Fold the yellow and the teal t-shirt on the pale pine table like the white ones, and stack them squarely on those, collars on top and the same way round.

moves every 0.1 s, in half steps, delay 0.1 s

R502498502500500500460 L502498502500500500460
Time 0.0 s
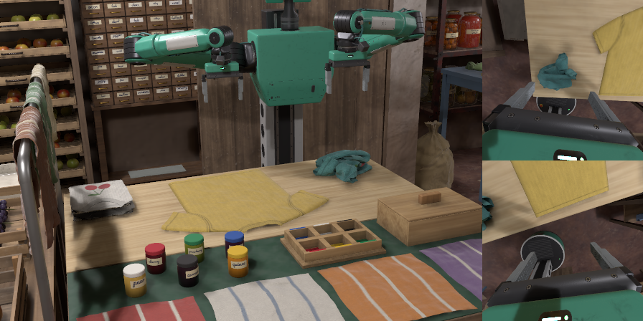C518 R479606735500600499401500483110e401565782 L581594699500600500402500483110e646551765

R493498494500498500460 L511500498500496500460
R482500481500498500460 L522504493500490500460
R470502469500498500462 L536508486500484500460
R462504461500496500500 L545512482500480500476
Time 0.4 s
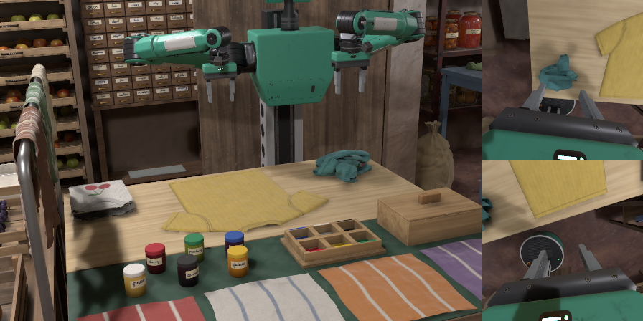C518 R477606732500600500402500482055e401566782 L584594697500600500402500478059e647552765

R453504454500494502500 L552512477500476500500
R449504452500494502500 L555514476498472500500
R446504447498494500500 L560516473498470500500
R443506444498492500500 L563516473500470500500e512510503
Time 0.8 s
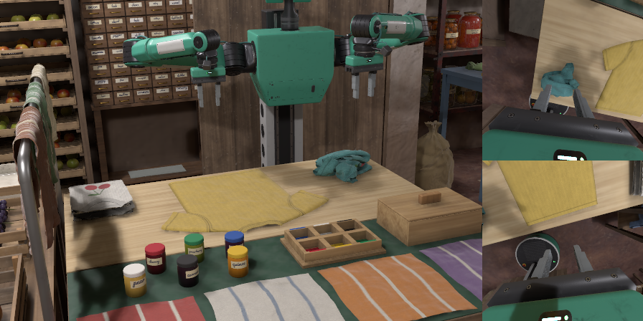C518 R465607720500600500403500477045e400569783 L596598691500600500409500458045e651555766

R440506441500492502500e503498495 L566516470500470500500e510508502
R440506441500494502500e507494489 L564516470500470500500
R442504442498494502500 L564516471500470500500
R445506444498494502500 L562514473498470500500
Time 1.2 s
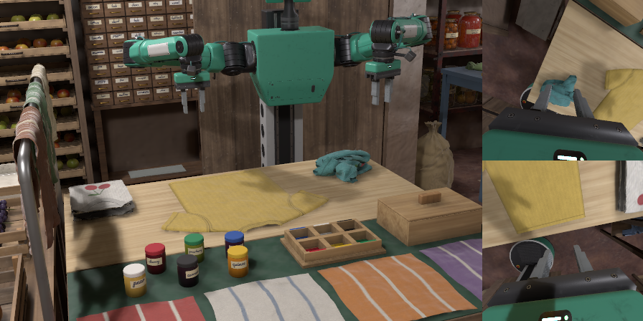C518 R454609709500600500404500473045e400569783 L608601685500600500419500441045e653556766

R450504450500494502500 L557514476498474500500
R453502454500494500500 L552514479500476500500
R460502460 L545512482500478500500
R467502466498496502500e511506480 L538508484500482498500
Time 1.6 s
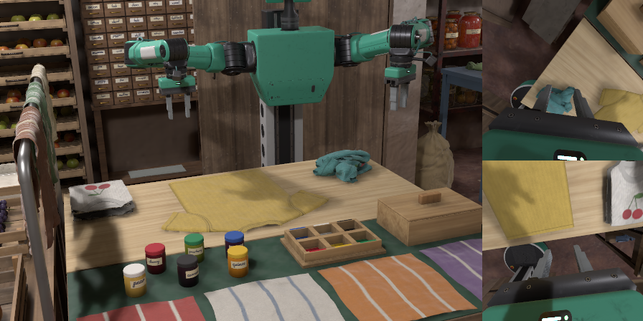C518 R442611697501600501405501469045e402569779 L620605680499600500433500426045e655559766

R479500477e508516483 L527504490498488498500
hold
R500498502500500500500
hold
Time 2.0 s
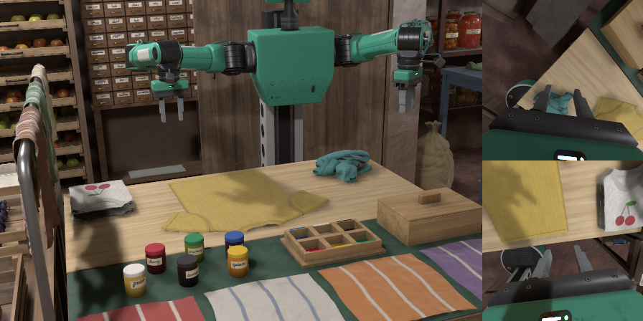C518 R439611693500600500405500467045e403571777 L623606678500600500437500422045e654560766

hold
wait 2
R503496503 L503498505
R503494505
hold
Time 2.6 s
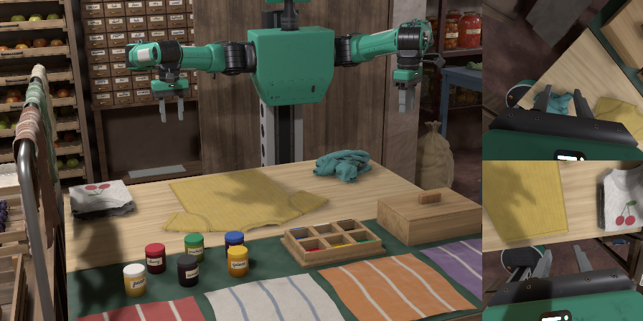C518 R439611693500600500405500467045e403571777 L623606678501600500437500422045e655560766

hold
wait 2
R506498501
R510498502 B501498498
R516498504500498500500 B503497497
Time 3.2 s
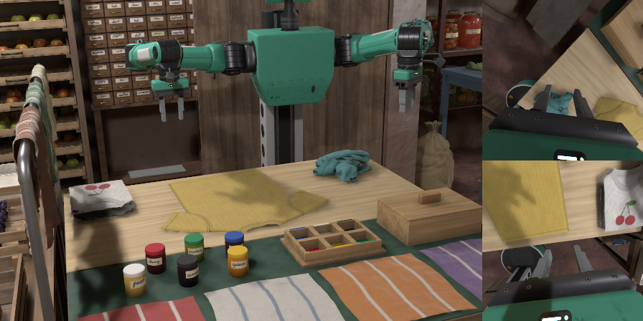C518 R439611694500600500405500467045e403571777 L624606678501600500437500422045e655560766

R518498504 B504496495
R522498503500498500500 B504495494
R528496504500496500500 B504494493
R532496505 B506493493
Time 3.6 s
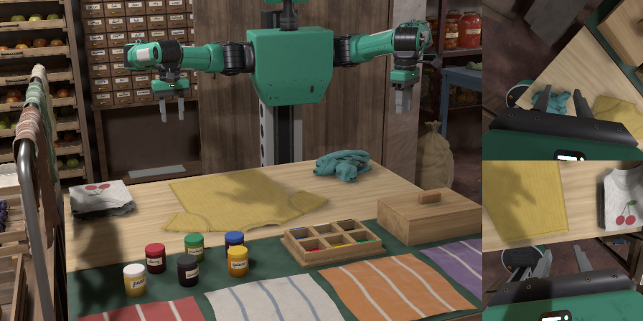C518 R439611693500600500405500467045e400571776 L619606675501600500436500423045e651560762

R536498506500496500500 B507493491
R540498503500496500500 B507492490
R542498503500496500500 B508491489
R545498508500496500500 B508489488
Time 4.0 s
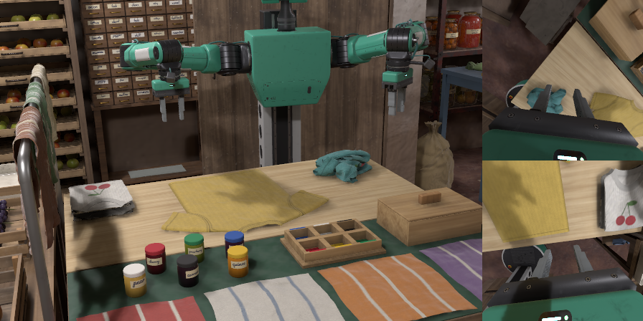C518 R440611693500600500406500467045e397570774 L612606670501600500434500425045e645560755

R548498507500494500500 B509489487
R550498505500494500500e515490479 B509488487
R554496506500494500500e518488475 B510488486
R558498507500494500500e518490475 B511487485
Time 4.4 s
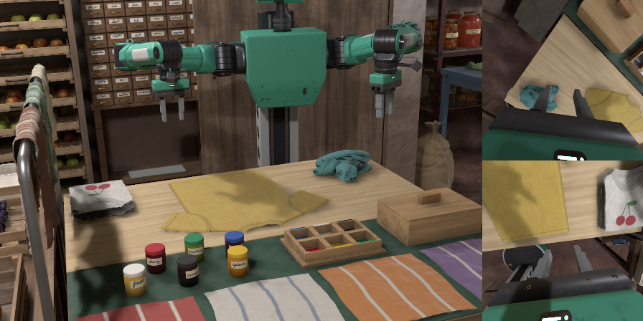C518 R439610694500600500406500467045e392568772 L600606663501600500431500428045e637560747

R558498507500494500500 B511488485
R558496505500494500500 B511487485
R560498507500494500500 B511487485
R557498509500494500500 B511486484
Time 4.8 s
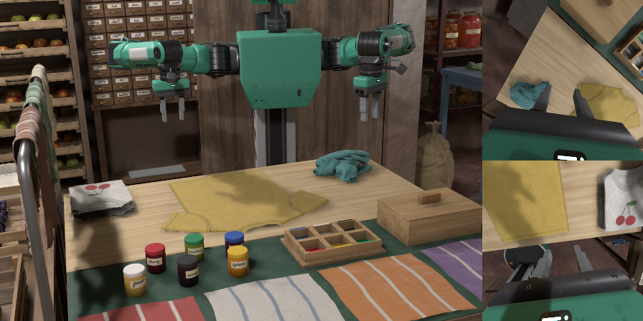C518 R440610693499600500406500467045e387567768 L587606655500600500428500431045e628560737

R558498507500494500500 B511486484
R558498505500494498500 B511487485
R560498507500494498500e520488474 B511487485
R558496507500494500500 B511487485
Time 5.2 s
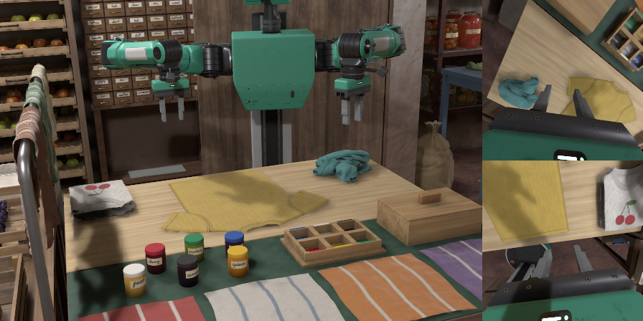C518 R439611694500600500406500467045e382566765 L573606648501600500425500434045e617560728

R556496507498494500500 B510487485
R552498506500494500500 B510488486
R552498506500494500500 B510489486
R550496505 B509489487
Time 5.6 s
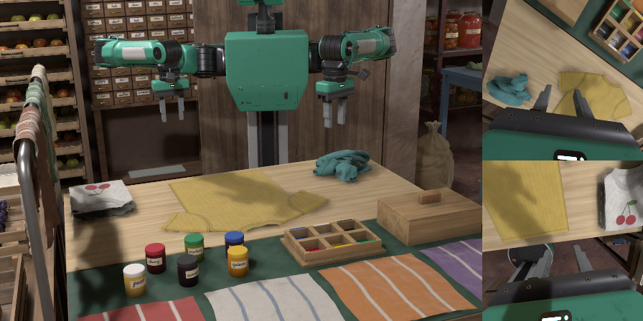C518 R439611694500600500406500467045e378564762 L559606642501600500422500437045e607560720

R548498505500496500500 B508489488
R542498505500494500500 B508490489
R539498507 B508491490
R536498504500496500500 B507492491
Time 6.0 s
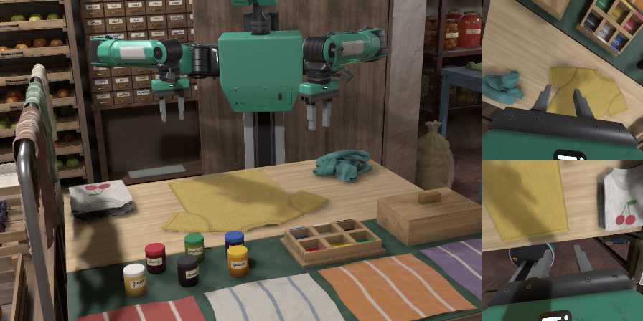C518 R439610694500600500406500467045e374563759 L548606637501600500420500440045e599560714

R534498504e514494483 B506493492
R528498504500498500500e514492485 B505494492
R521498505500498500500e511494488 B504495494
R518496504 B503496495
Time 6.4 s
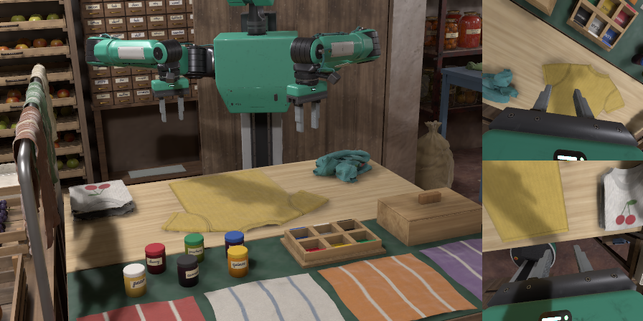C518 R439611694500600500405500468045e373562757 L541606634500600500419500442045e594560710

R514496503 B502497497
R510498502 B502498498
hold
R504498501500498500500
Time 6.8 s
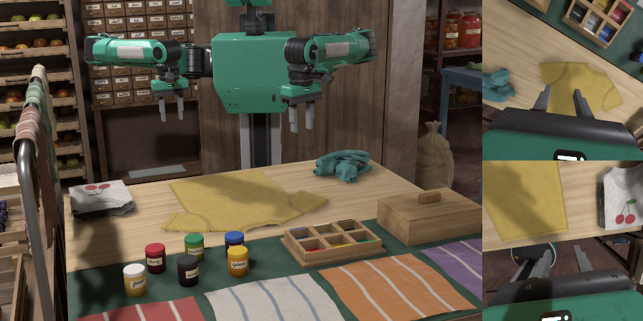C518 R439610694500600500405500468045e372561757 L538606633500600500418500443045e592560709

hold
hold
hold
hold
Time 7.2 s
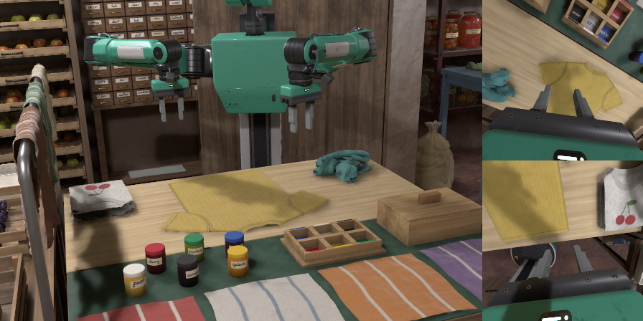C518 R439610694500600500406500467045e372561756 L538606633500600499418500443045e592560709

hold
R506498501 B501499499
R512498503 B502498498
R516498504500498500500 B503497496
R518500504 B503496495
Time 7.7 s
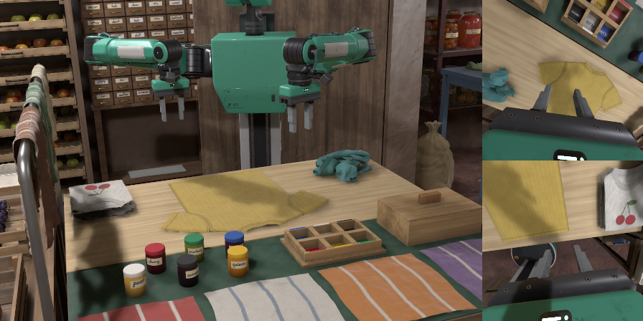C518 R439610693500600500406500467045e372561756 L537606633500600499418500443045e591560708

R524498503500498500500 B504495494
R528498504500496500500 B505494493
R532498505 B506493492
R536500504500496500500 B507492491
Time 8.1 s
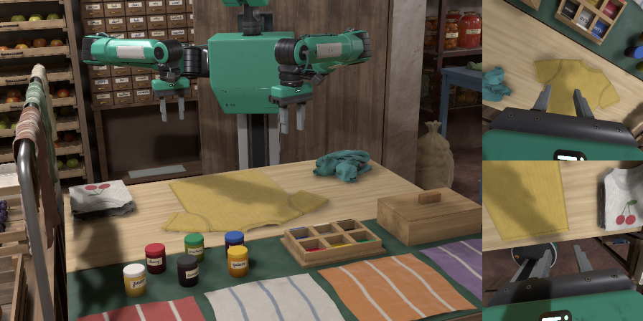C518 R440610694500600500406500467045e370561754 L529606630500600499417500445045e585560705

R540498505500496500500 B508491490
R544498506500496500500 B508490488
R546498504500496500500 B509489488
R548498505498494500500e526488475 B509489487
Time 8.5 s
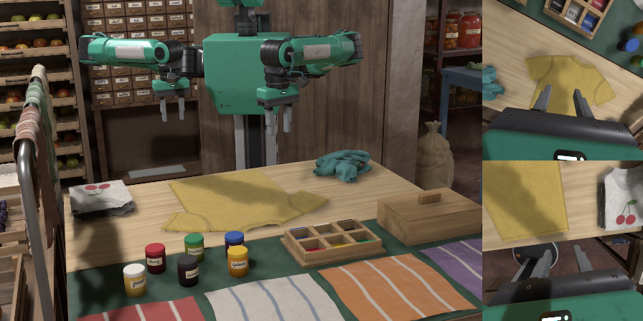C518 R440610694499600501406500467045e368560751 L519606627500600500415500448045e577560699

R550498505498494500500 B510489486
R552498506500494500500 B510488486
R556498507500494500500 B511487486
R556498507500494498500 B511487485
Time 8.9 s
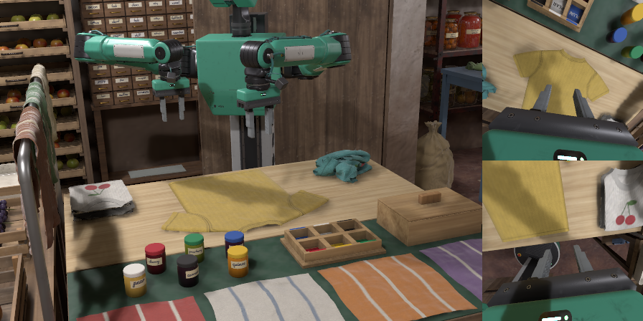C518 R440610693499600500406499467045e366558748 L507606624500600499413500451045e569560695

R558498507500494498500 B511487484
R558500507500494500500 B511487484
R560498507500494500500 B511487484
R558498507500494500500e538492470 B511487485
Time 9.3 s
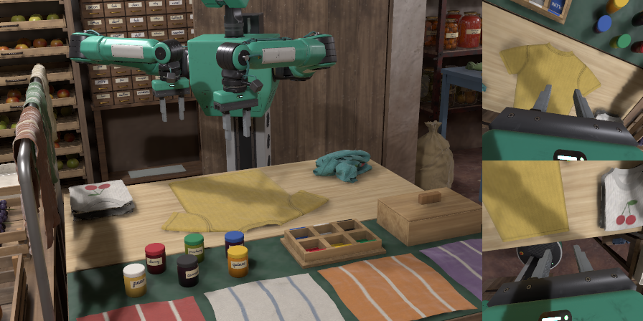C518 R440610694499600500406500467045e363557744 L491606620500600499411500455045e557560688

R558498507500494500500e540488470 B511487485
R556498507500494500500 B511487485
R554498504500494500500 B511487485
R552500506498494500500 B510487486
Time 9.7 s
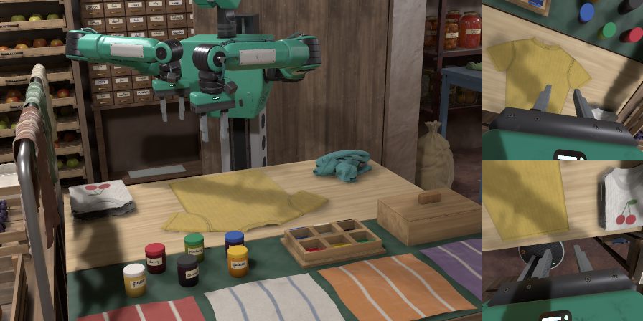C518 R440610693499600501406500467045e361555740 L474606617500600499409500459045e541560681

R552498506498494500500 B510488486
R552498508500494500500 B510489486
R548498507 B509490487
R544500504500496500500 B508490488
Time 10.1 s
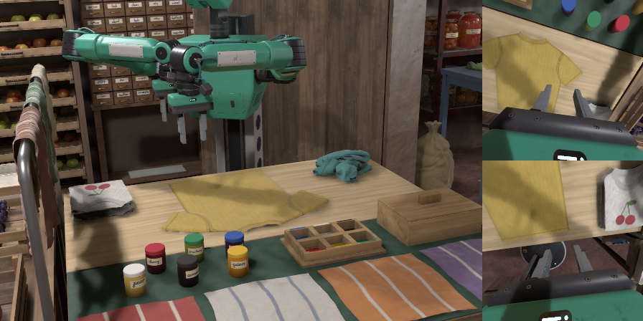C518 R440610693499600500406499467045e359554737 L460606615500600499407500463045e530560676

R540498505500496498500 B508490489
R537498506500496498500 B508491490
R532498505500496500500 B506493491
R530498505e523494487 B505494492
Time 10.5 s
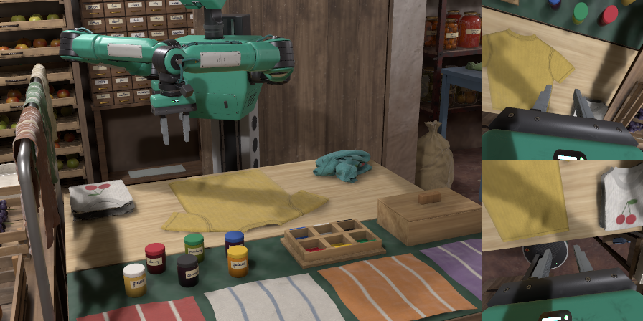C518 R439611693500600501406500467045e358554735 L450606614500600499406500466045e522560673

R526498504498498500500 B505494494
R521498505498498500500 B504495495
R514500503500498500500 B503496496
R510498502500498500500 B502498497
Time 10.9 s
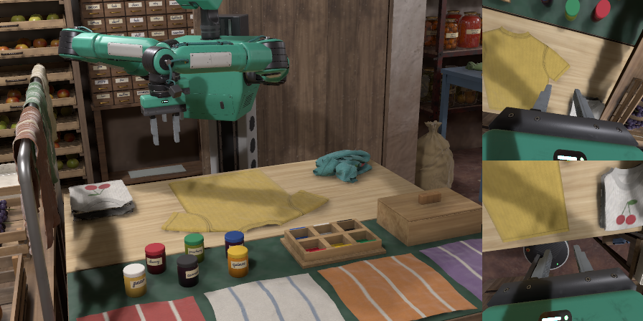C518 R439611693500600500405500467045e358553735 L444606614500600500406500467045e517560672

B502499498
R503498503
hold
hold
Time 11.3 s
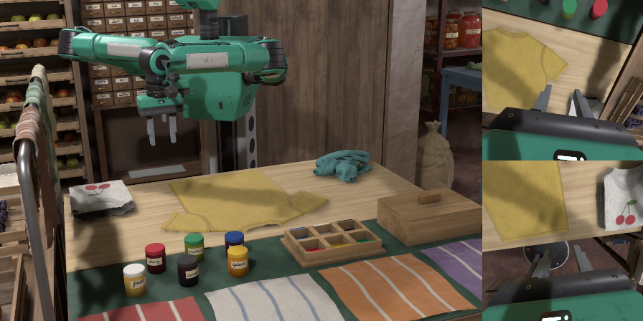C518 R439610693500600500406500467045e357553734 L443606613500600499405500468045e516560671

R499508504500500500495 L501508504500500500495
R499520504 L501520504
R500534502 L499536504
R500542502 L499548504
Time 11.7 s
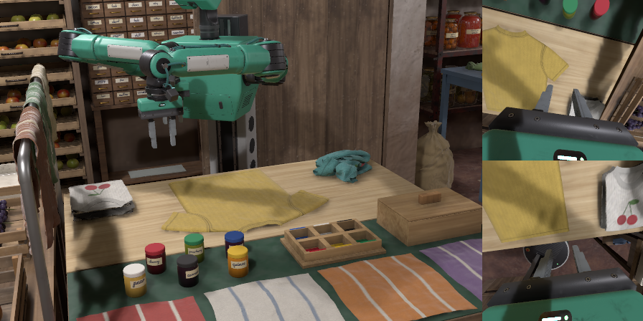C518 R439614693500600500406500467040e357555734 L444610613500600500405500468040e517562671

R498554502 L499560504
R498562502 L501566504
R497570503 L501574504e499536494
R497574503 L501582504e497534495
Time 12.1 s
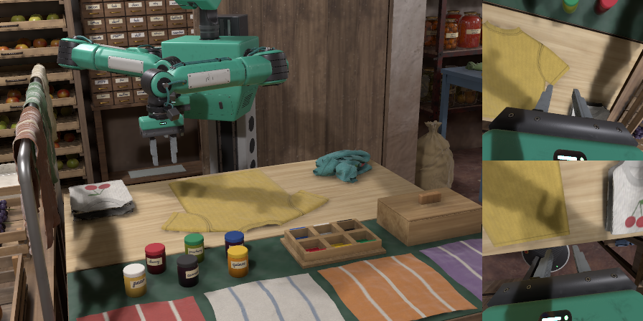C518 R439628693500600500406500467040e357562732 L444624614500600500405500468040e518569669

R499578504 L501584506
R499582504e502540490 L501588506
R497580503e500544492 L501586504
R498574502e504544491 L501584504
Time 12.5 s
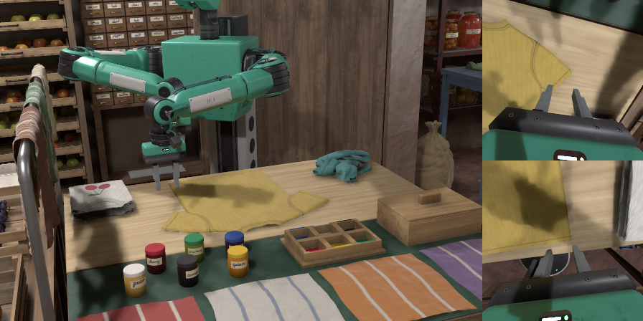C518 R439643693500600500406500467040e357568730 L444641614500600500405500467040e519575668

R497572503e504542493 L499578506
R497566503 L499570506
R500556502 L501560504
R500546502 L501550504
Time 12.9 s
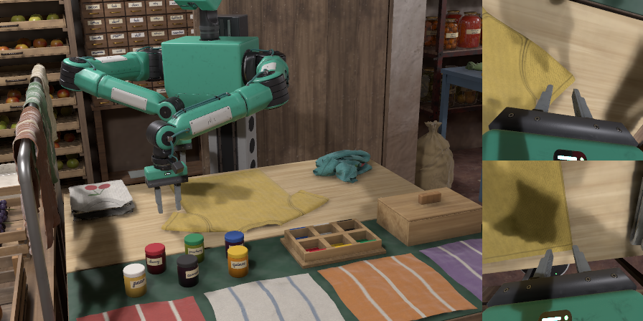C518 R438659693500600501405500467040e358578729 L444659615500600500405500467040e518585668

R500536502 L501538504
R499524504 L499526504
R500512502 L500514502
hold
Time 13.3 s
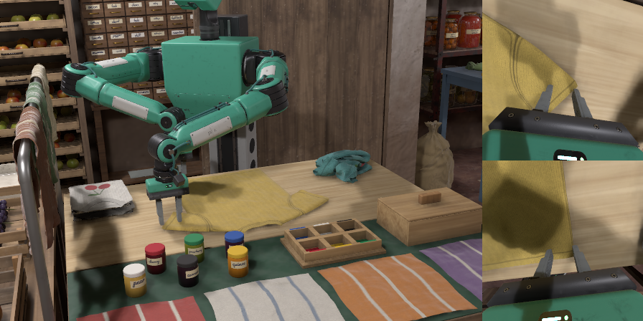C518 R438665693500600500405500467040e358582728 L443665615500600500405500467040e517589668

hold
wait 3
R497498503 L499496504
hold
R497498503
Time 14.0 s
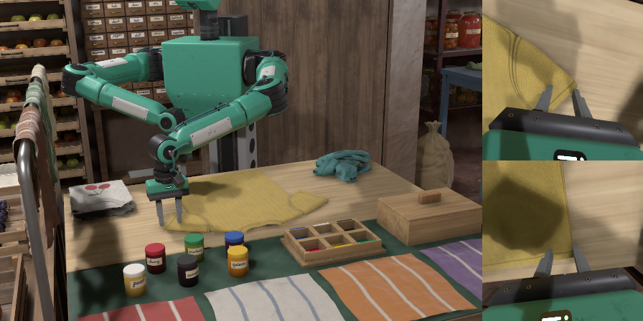C518 R438665694500600500405500467040e358582728 L443665615500600500405500467040e517589668

L500496502
hold
R500500502
R500502502 L500500502
R500502502 L500504502
R500504502 L499506504
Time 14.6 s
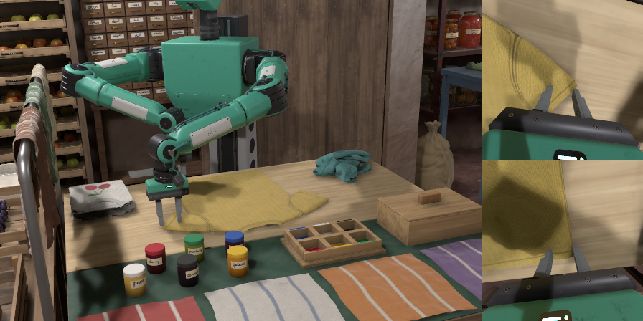C518 R438665694500600500405500467040e358582728 L443665615500600500405500467040e517589668

R500504502 L501504504
R502504502 L502504502
R502504502 L502504502
R500504502 L500504502
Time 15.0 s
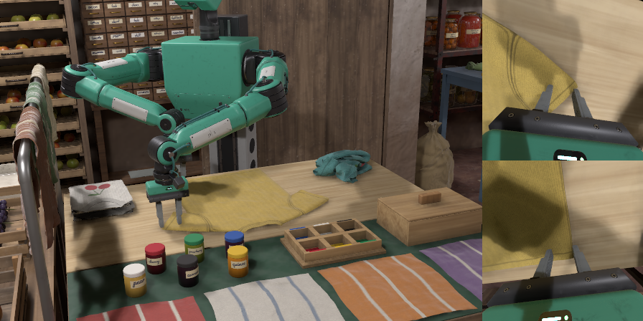C518 R438666694500600500405500467040e358583728 L443667615500600500405500467040e517590668

R500504502 L500506502
hold
R500504502
hold
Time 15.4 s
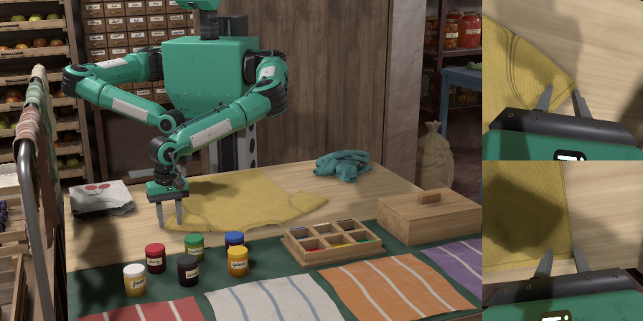C518 R438667694500600500405500467040e358583728 L443667615500600499405500467040e517590668

hold
R502504502500500500490 L502506502502500500490
R505504503500500500490 L505504503502500500490
R507504504500500500490 L509504506500500500490
R509504506500500502490 L511506507500500500490
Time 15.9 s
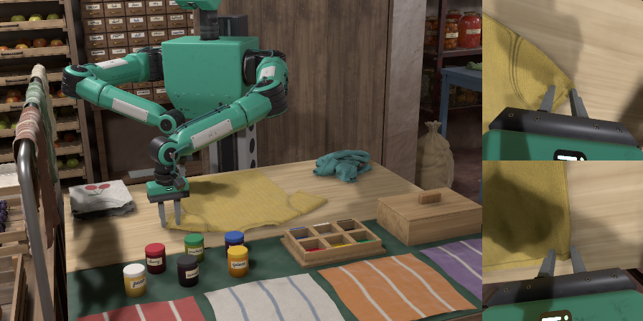C518 R439667694500600500405501467029e358583728 L444667615500600500405500467029e518590668

R511504507500500502490 L513506507500500498490
R509502506500500500490 L511504505500500498490
R507504504500500500490 L511504505500500500490
R507504504500500500495 L511506505500500500495
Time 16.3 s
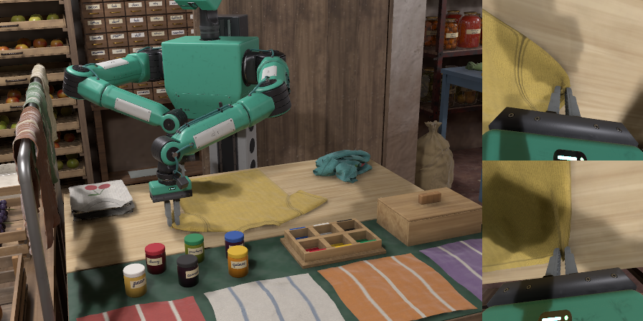C518 R441667694500600500405500468009e359583727 L446667616500600500405500467009e520590668

R507504506 L511504507
R505504505
L503506503
hold
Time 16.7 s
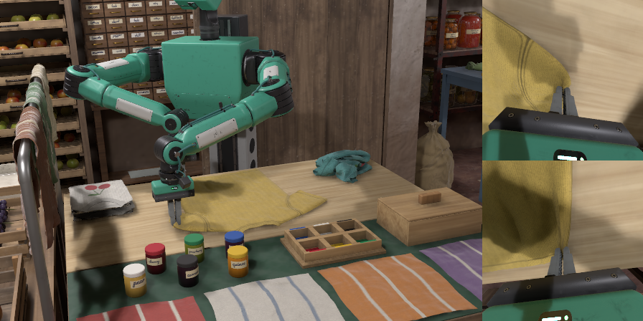C518 R442667695500600500405500468005e360583727 L447667616500600500405500467004e521590668

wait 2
R502500502499500504500 L505494503500500502500
R502496502499500506500 L509484504499500504500
R503492503498498508500 L511472505499500506500
R505488505496498507490 L513466507498500508500
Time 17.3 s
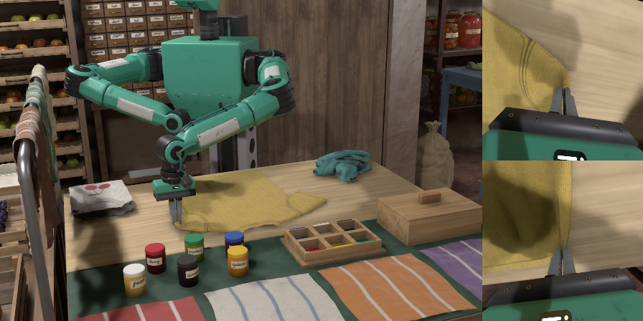C518 R442666695498600499405498468005e362582726 L448665616498600499405498467004e525589668

R505486505496500509500 L515464507498500510500
R505484505496500509500 L519464508498500510500
R507484504498500510500 L523462509498500510500e543478502
R509484504498500510500 L528460511496500509500e549482503
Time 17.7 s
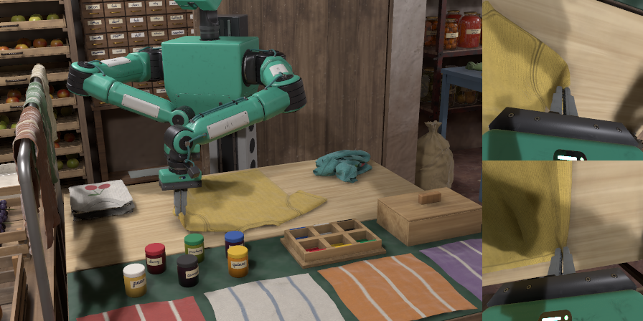C518 R443664695492600497406491467004e365580725 L451659617492600498406492467004e532587668

R511486507495500511500 L532460511495500511500e554488506
R511486507495500513500 L538462515497500512500e559492509
R513486507495500513500 L542462516497500512500e566490515
R515486507495500513500 L544466516497500512500e566490517
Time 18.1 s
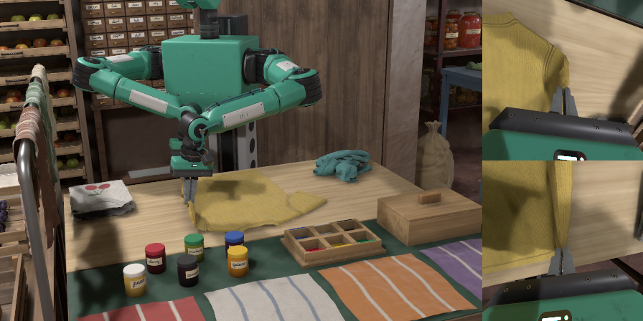C518 R446661696483598494407482468004e372575722 L459650620483598495407482468004e549582671

R515488507495500513500 L547472517497500514500e569500520
R515486507495500513500 L551472518495500513500e574498525
R516494510497500514500 L557484521495500513500
R517492508495500513500 L557484521495500513500
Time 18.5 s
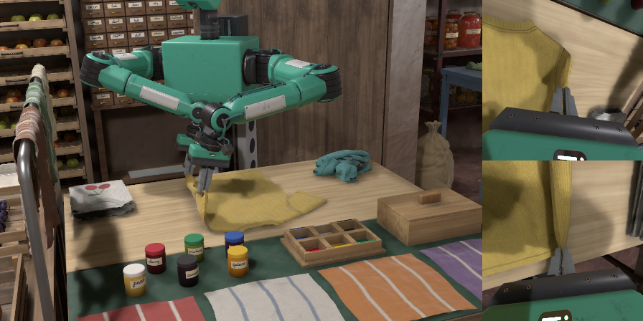C518 R449659697474596491409472469004e381572719 L469644623474596491409473469004e565581677

R519494508495500513500 L559494522497500514500
R519496508494500515500 L557500521497500514500
R519500508494500515500 L555506521497500514500
R517500508495500513500 L553510520497500514500
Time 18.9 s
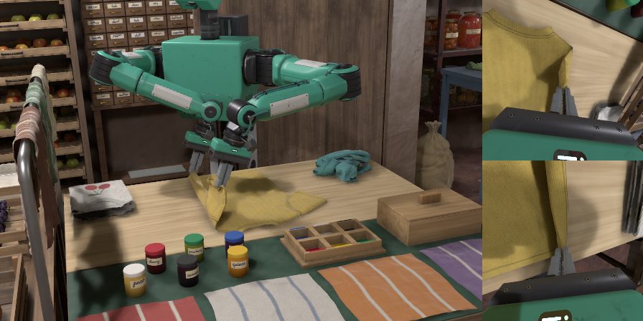C518 R453658699464592488413462470004e391570717 L482644627465593488412463470004e580584685

R515502507495500511500 L551516518495500513500
R513504507495500513500 L547522517495500513500
R513506507495500513500 L542526516497500512500
R513504507495500511500 L538528515497500512500
